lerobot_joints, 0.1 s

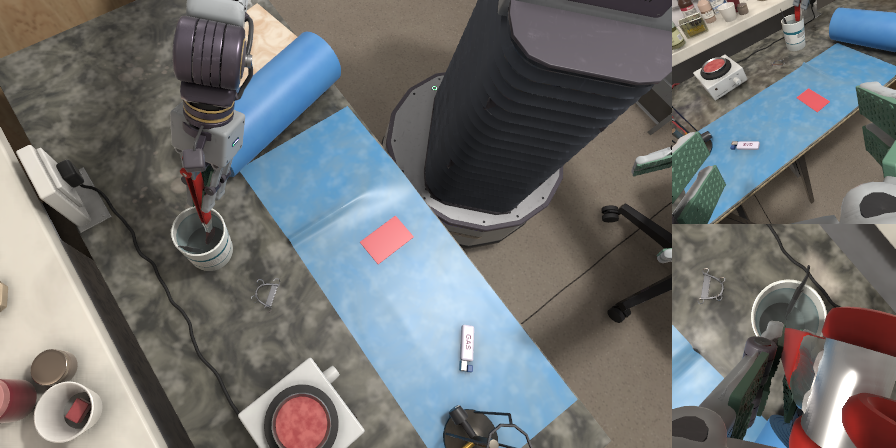R joints -29 102 27 92 -88 65 22, 603 -601 173, 38 -9 -92, -23 -97 0, 12. L joints 52 38 -36 115 -92 68 -12, 549 6 287, 23 -83 -50, -95 -30 6, 112. Torso joints 214. Camera 859 -396 847, -34 0 -94, -19 98 7
{"right_j1.pos": -29.1, "right_j2.pos": 102.5, "right_j3.pos": 26.9, "right_j4.pos": 91.6, "right_j5.pos": -88.1, "right_j6.pos": 65.1, "right_j7.pos": 22.3, "right_grip.pos": 10, "left_j1.pos": 52.1, "left_j2.pos": 38.4, "left_j3.pos": -36.1, "left_j4.pos": 115.1, "left_j5.pos": -91.9, "left_j6.pos": 67.6, "left_j7.pos": -11.7, "left_grip.pos": 100, "t1.pos": 214.1}

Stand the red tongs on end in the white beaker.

{"right_j1.pos": -29.1, "right_j2.pos": 102.4, "right_j3.pos": 26.9, "right_j4.pos": 91.6, "right_j5.pos": -88.1, "right_j6.pos": 65.1, "right_j7.pos": 22.4, "right_grip.pos": 5, "left_j1.pos": 52.1, "left_j2.pos": 38.4, "left_j3.pos": -36.1, "left_j4.pos": 115.1, "left_j5.pos": -91.9, "left_j6.pos": 67.6, "left_j7.pos": -11.7, "left_grip.pos": 100, "t1.pos": 214.1}
